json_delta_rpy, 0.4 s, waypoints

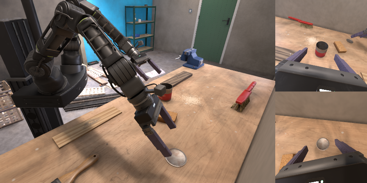R 638 -555 83, 57 -19 -80, -33 -95 -1, 110. L 625 -123 118, 63 -57 -53, -68 -74 -2, 110. Camera 528 -906 463, 1 86 -50, 100 -1 1

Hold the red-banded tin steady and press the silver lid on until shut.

{"right": {"position": {"x": 27.3, "y": -8.1, "z": -27.8}, "rotation": {"roll": 0.5, "pitch": 2.7, "yaw": -3.9}}, "left": {"position": {"x": 19.7, "y": -16.1, "z": -22.7}, "rotation": {"roll": -0.8, "pitch": 0.9, "yaw": 3.7}}}
